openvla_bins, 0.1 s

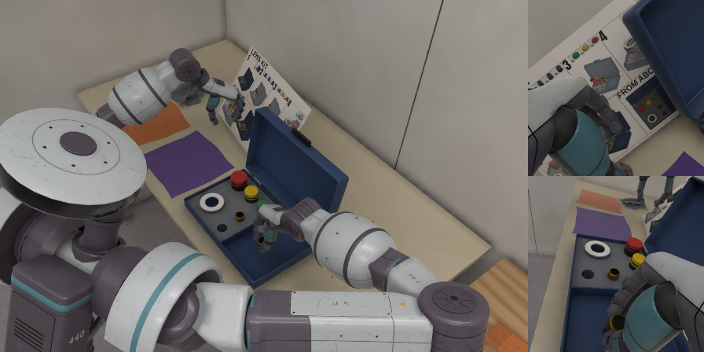R -6 184 1437, -26 72 64, -22 -69 69, 21, tips 22 36 153, 30 76 154, 6 78 154. L -131 -197 1725, -2 69 72, -94 23 -25, 48, tips 22 -24 153, 30 -92 155, 5 -93 155. Base. Camera 1263, 2 -70 -72

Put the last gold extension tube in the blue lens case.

115 122 135 129 129 131 13 128 128 128 128 128 128 128 128 128 128 128 128 128 128 128 103 128 128 128 128 128 128 128 128 128 128 128 128
